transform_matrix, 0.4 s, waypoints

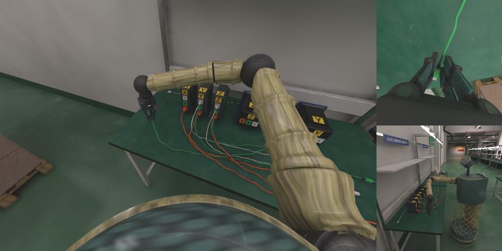R 762 132 109, 14 7 -99, -40 91 0, 15. Base. Head -8 47. Camera 129 -12 674, 68 -9 -73, -14 -99 0
matrix: -0.903 -0.405 0.144 0.762 -0.399 0.914 0.068 0.132 -0.159 0.004 -0.987 0.109; gripper: 0.015
base: 0.000 0.000 0.000
head: -0.138 0.818

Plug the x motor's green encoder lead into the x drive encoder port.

matrix: -0.984 0.088 0.156 0.776 0.087 0.996 -0.013 0.057 -0.156 0.001 -0.988 0.121; gripper: 0.000
